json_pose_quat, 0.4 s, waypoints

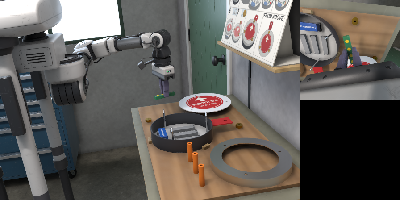R 588 167 137, 0 1 -100, -31 95 1, 15. Base. Camera 426 -1020 564, 8 93 -35, 99 -12 -10
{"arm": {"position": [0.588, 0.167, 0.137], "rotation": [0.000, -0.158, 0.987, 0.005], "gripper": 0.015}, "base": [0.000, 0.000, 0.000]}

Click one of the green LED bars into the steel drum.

{"arm": {"position": [0.622, 0.067, 0.114], "rotation": [0.001, -0.026, 1.000, 0.003], "gripper": 0.000}}
